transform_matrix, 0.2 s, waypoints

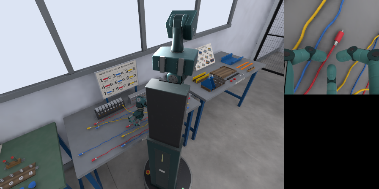R 32 360 38, -32 46 -83, 48 83 28, 22, tips 0 -19 136, 16 9 137, -17 10 136. Base. Camera -661 -160 1030, 69 39 -62, 43 -90 -8
matrix: -0.816 0.482 -0.319 0.032 0.309 0.830 0.464 0.360 0.489 0.280 -0.826 0.038; gripper: 0.022; thumb: 0.000 -0.019 0.136; index: 0.016 0.009 0.137; middle: -0.017 0.010 0.136
base: 0.000 0.000 0.000

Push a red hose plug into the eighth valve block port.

matrix: -0.822 0.469 -0.322 0.030 0.299 0.837 0.458 0.362 0.485 0.280 -0.829 0.030; thumb: 0.000 -0.020 0.136; index: 0.016 0.010 0.137; middle: -0.017 0.009 0.136
